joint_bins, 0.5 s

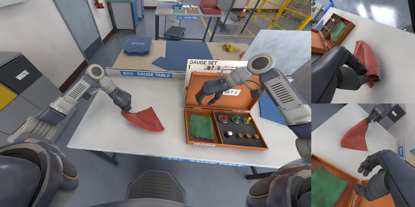R joints 57 75 -69 88 105 -90 -56, 459 -206 188, 0 0 -100, 4 100 0, 26, tips 15 26 124, 24 67 125, 6 67 125, -10 40 66, -21 39 60. L joints 55 65 -75 84 101 -96 -80, 435 207 103, 0 -1 -100, 33 94 0, 0, tips 13 -41 124, 20 -53 126, 6 -47 124, -10 -43 56, -22 -42 51. Torso joints 553. Base. Head 5 52. Camera 109 6 607, 61 5 -79, 9 -100 0

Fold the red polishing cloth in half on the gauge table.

128 128 128 128 128 128 128 70 128 128 128 128 128 128 128 128 128 128 128 128 128 128 128 144 122 119 124 123 128 111 0 128 128 128 128 128 128 128 128 128 128 128 128 128 128 128 129 128 128 128 128 128
